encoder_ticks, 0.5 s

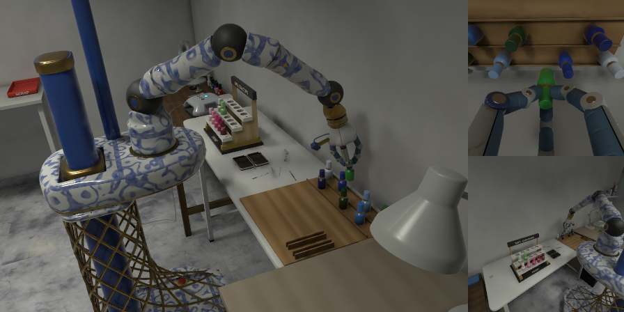R joints 44 56 29 80 -30 36 -67, 625 -247 134, 28 -2 -96, 49 86 13, 14, tips 0 -14 146, 12 7 146, -14 9 146. Torso joints 581. Base. Camera -36 -1220 778, 25 85 -46, 94 -32 -9
2550,2686,2380,2962,1711,2452,1286,14,0,-14,146,12,7,146,-14,9,146,581,0,0,2048

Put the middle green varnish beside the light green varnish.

2504,2503,2383,3182,1735,2412,1403,0,0,-2,141,-2,-1,138,2,-1,137,580,0,0,2048
